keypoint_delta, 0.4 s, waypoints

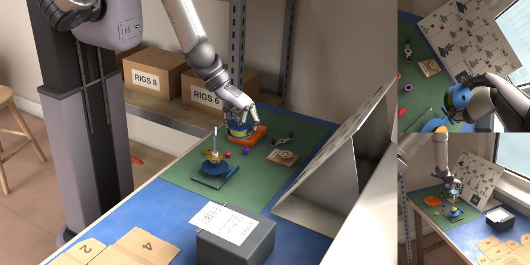R 93 525 911, 1 100 -4, 90 -3 -44, 41, tips 13 11 104, 20 65 105, 5 64 105, -8 34 48. Base. Camera 652, -1 51 86, 100 1 0

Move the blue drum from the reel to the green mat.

R543597517517500501481500498t500511499i500493500m500494499r500501499 B500500500
